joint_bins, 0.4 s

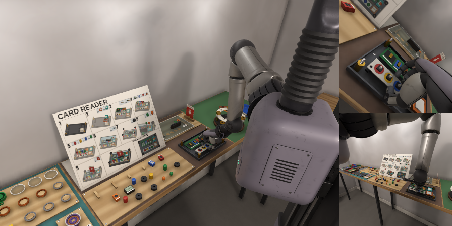R joints 127 62 -37 120 -39 50 0, 249 -404 12, 6 9 -99, 87 -49 1, 15, tips 14 20 91, 14 58 91, 5 37 55, -8 35 49. Torso joints 837. Base. Camera 170 487 724, 25 -82 -52, -94 -32 6

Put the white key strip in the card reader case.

124 134 134 124 129 127 124 1 128 128 128 128 128 128 128 128 128 128 128 128 128 128 128 128
